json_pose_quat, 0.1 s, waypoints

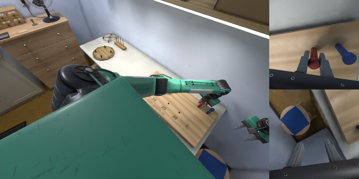R 648 -193 163, -1 0 -100, 25 97 0, 50. L 701 43 82, 0 0 -100, -25 -97 0, 25. Base. Camera 100 56 780, 34 46 -82, 80 -60 0
{"right": {"position": [0.648, -0.193, 0.163], "rotation": [0.003, -0.125, -0.992, -0.002], "gripper": 0.050}, "left": {"position": [0.701, 0.043, 0.082], "rotation": [0.001, -0.992, 0.126, 0.002], "gripper": 0.025}, "base": [0.000, 0.000, 0.000]}

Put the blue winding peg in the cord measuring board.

{"right": {"rotation": [0.003, -0.125, -0.992, -0.001]}, "left": {"position": [0.701, 0.043, 0.112], "rotation": [0.001, -0.992, 0.126, 0.000], "gripper": 0.000}, "base": [0.000, 0.000, -0.001]}
